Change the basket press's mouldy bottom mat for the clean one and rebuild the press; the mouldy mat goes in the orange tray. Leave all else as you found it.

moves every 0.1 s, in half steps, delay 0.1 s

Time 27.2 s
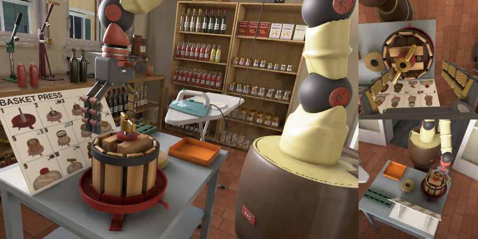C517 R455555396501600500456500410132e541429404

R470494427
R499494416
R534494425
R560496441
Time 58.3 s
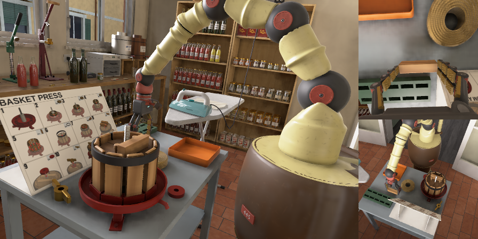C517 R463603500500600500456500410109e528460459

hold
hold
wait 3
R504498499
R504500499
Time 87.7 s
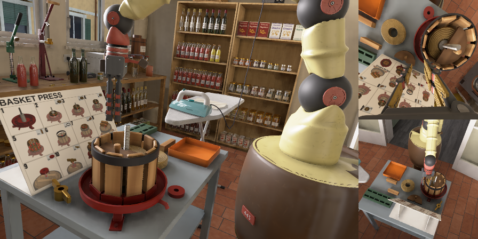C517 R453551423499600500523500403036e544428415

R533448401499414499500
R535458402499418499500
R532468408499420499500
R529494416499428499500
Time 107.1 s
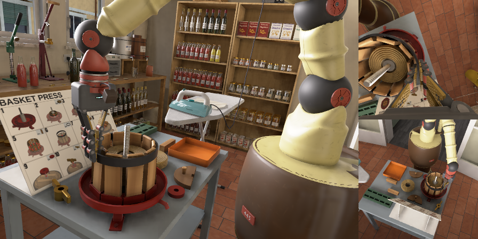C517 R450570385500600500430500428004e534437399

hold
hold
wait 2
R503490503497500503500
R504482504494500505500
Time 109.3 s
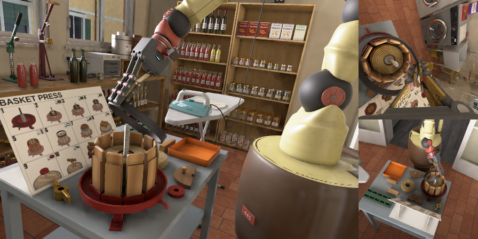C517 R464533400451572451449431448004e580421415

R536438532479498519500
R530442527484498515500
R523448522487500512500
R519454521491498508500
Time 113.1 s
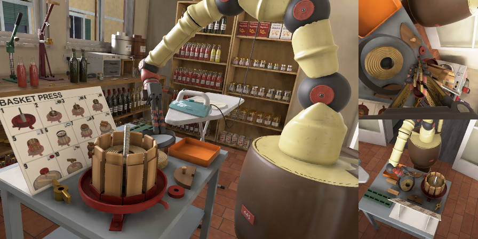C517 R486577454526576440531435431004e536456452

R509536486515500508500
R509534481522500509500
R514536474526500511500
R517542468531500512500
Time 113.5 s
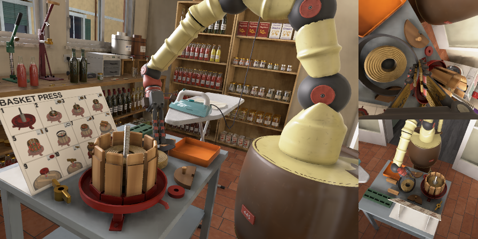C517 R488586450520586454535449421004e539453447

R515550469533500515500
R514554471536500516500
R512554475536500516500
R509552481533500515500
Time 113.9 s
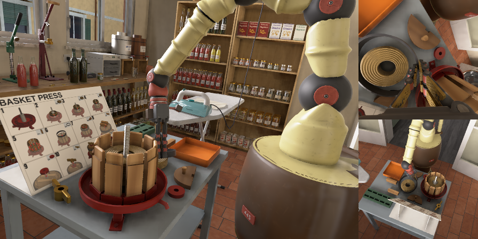C517 R490597445511596474539472412004e543449436

R508548485531500512500
R508542488526500511500
R506536492524500511500
R506526495518500508500
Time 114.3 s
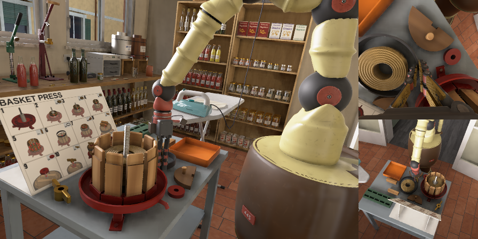C517 R491607443503600494540493409004e544450429

R504518496513500505500
R503508497507500505500
R503504497
hold
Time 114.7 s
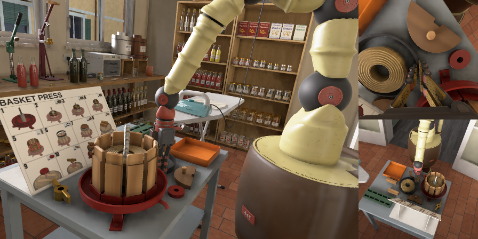C517 R491610442499600500540500408004e544451427

R501498499500500500500
hold
hold
R501496499501500501500
hold
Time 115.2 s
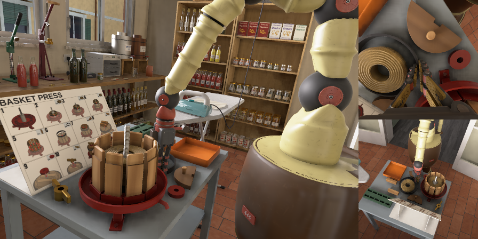C517 R491610442499600500540501408004e544451427

hold
hold
R503496500499500499514
R503496500499500499507
hold
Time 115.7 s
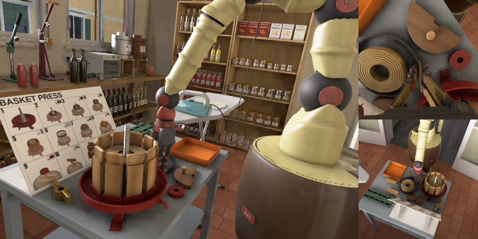C517 R491610442500600500540500408004e544451427

hold
hold
hold
R501498499
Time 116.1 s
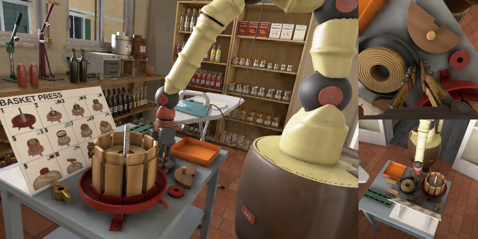C517 R491610442500600500540500408013e544451427

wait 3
R504490499
R504474499
R501456499
R501436499
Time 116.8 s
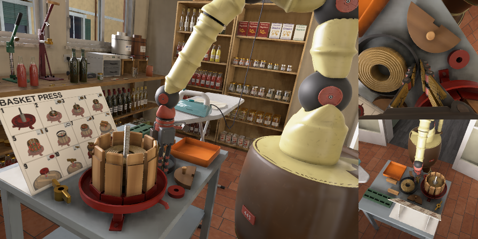C517 R491606442500600500540500408013e546448426

R501424499
R501424499
R503438500
R503460500
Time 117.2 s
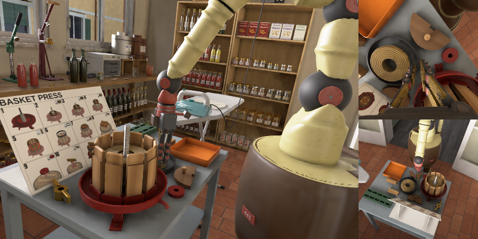C517 R491593442499600500540501408013e554440424

hold
hold
hold
hold
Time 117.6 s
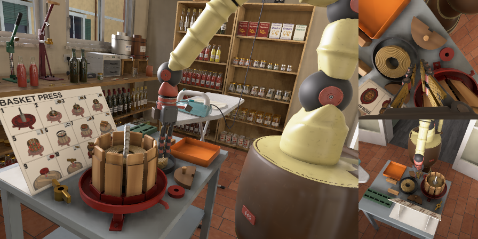C517 R491590442500600500540500408013e554439424

R501478499500500500513
R500456497
R492426494
R486408488500498500500
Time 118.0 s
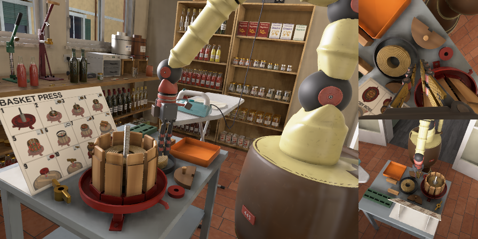C517 R491585442500600500540500408013e558435423

R468396480
R454398469499496499500
R434408458499496499500
R421424450499496499500
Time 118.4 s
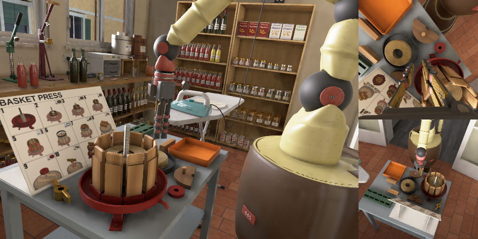C517 R484565437500600500542500409026e562429419

R414442446500494500500
R413460444500494500500
R420480449
R432498456499496501500
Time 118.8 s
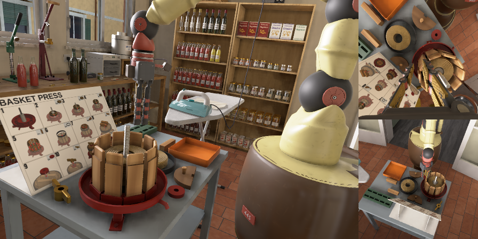C517 R466555426500600501545500411026e553431416

R456514473
R481522485
R496516496
R500504497
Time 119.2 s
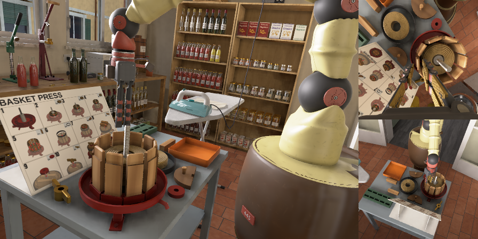C517 R458559421501600500546500411026e547434415

R501498499
hold
hold
hold
R501518499
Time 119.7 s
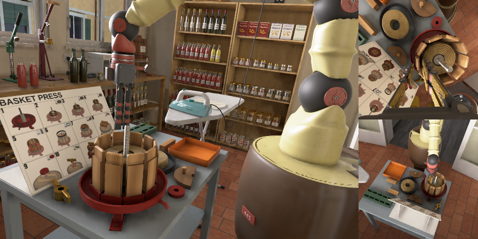C517 R457559421500600500546500411026e547434415

R501540499
R503552497
R501542499
R503522500
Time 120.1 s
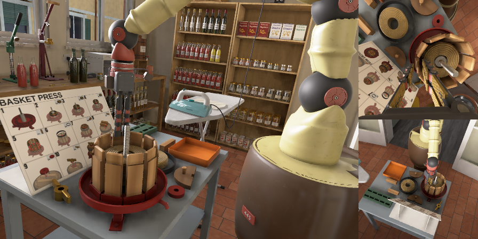C517 R457567421500600500546500411026e543438415

hold
hold
hold
hold
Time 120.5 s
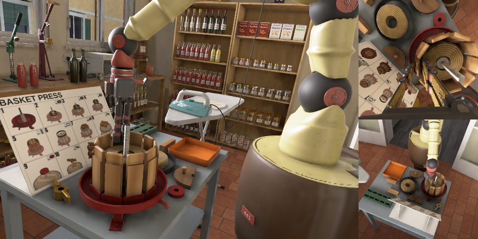C517 R457569421500600500546500411026e543438415

R501498499500500500474
hold
hold
hold
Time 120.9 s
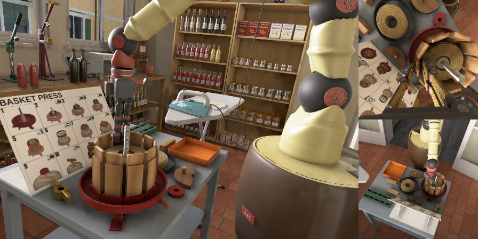C517 R457569421500600500546500411024e543438415

hold
hold
hold
hold
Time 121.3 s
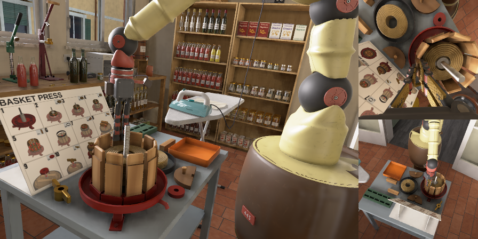C517 R457569421500600500546500411008e543438415

hold
hold
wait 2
R503478497
R503460500
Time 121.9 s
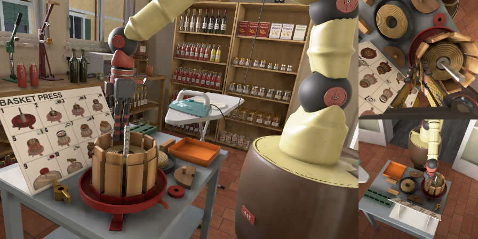C517 R457569421500600500546500411008e543438415

R497450508
R494458520
R483468535
R480476546
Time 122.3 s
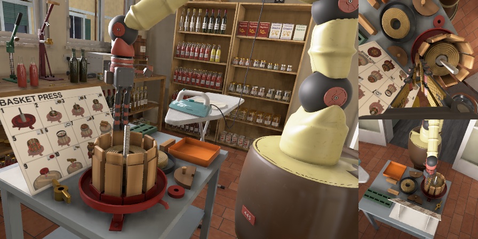C517 R455560426500600500546500411008e545435416

R484468553500494500500
R492456559500488500500
R494458579501482501500
R493470602503476500500
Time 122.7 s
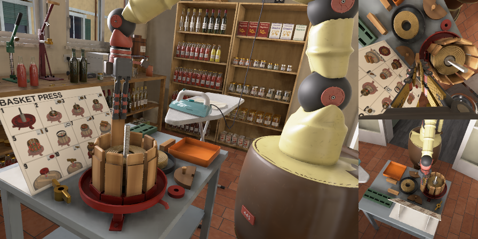C517 R452554438500600499553500415008e544435421

R491488617501472499500
R488494623500472500500
R488496626501470501500
R492496627503470500500
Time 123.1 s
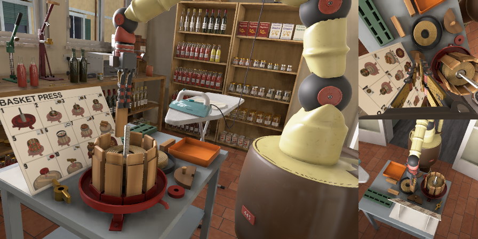C517 R450553462500600499569499427008e540439432

R492494627504470502500
R492496627501470501500
R490498624501470501500
R490508621501472501500
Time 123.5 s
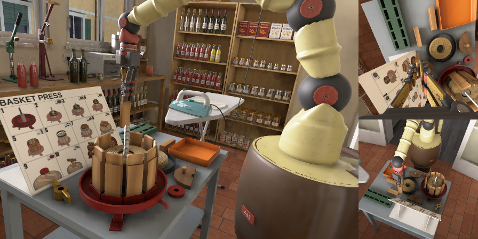C517 R447553488500600499582499443008e535445445

R492528606504474502500
R494548585503480500500
R497566547501488501500
R499572517
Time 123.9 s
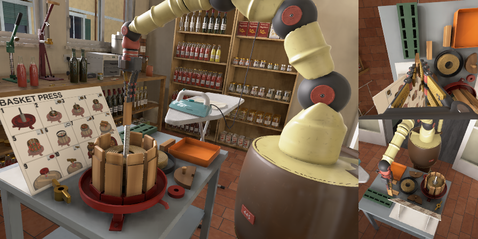C517 R445562507501600499590499456008e530455455

R503562497
R505542493
R503520494
R503510497
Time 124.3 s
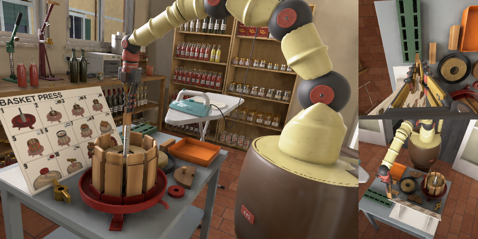C517 R446572506500600499590500456008e528459456

hold
R501498499
hold
hold
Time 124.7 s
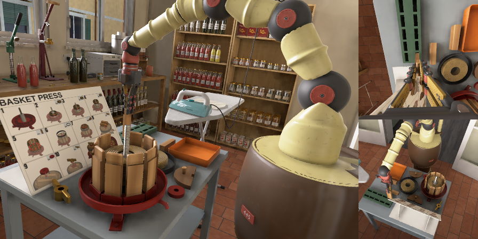C517 R445573506500600499590500456008e528460456

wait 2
R501496499
R500498500
R500502500
R501506499
